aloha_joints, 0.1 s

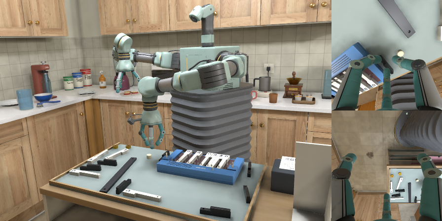R joints 101 56 -78 126 -118 129 117, 376 -254 276, 0 0 -100, 0 100 0, 142, tips 0 -82 147, 71 41 147, -71 41 147. L joints 90 34 -102 108 -121 93 -17, 466 140 93, -1 -1 -100, 45 -89 1, 29, tips 0 23 147, 19 -11 147, -20 -11 146. Torso joints 427. Base. Camera 1037 1127 505, -53 -81 -23, -83 56 -4
[1.579, 0.596, -1.782, 1.884, -2.109, 1.627, -0.300, 0.21, 0.000, 0.023, 0.147, 0.019, -0.011, 0.147, -0.020, -0.011, 0.146, 1.771, 0.973, -1.368, 2.200, -2.067, 2.253, 2.036, 1.00, 0.000, -0.082, 0.147, 0.071, 0.041, 0.147, -0.071, 0.041, 0.147, 0.427, 0.000, 0.000, 0.000]

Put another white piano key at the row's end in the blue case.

[1.574, 0.384, -1.772, 1.626, -2.067, 1.632, -0.395, 0.21, 0.000, 0.023, 0.147, 0.020, -0.011, 0.147, -0.019, -0.011, 0.146, 1.771, 0.974, -1.366, 2.202, -2.066, 2.253, 2.036, 1.00, 0.000, -0.082, 0.147, 0.071, 0.041, 0.147, -0.071, 0.041, 0.147, 0.427, 0.000, 0.000, 0.000]
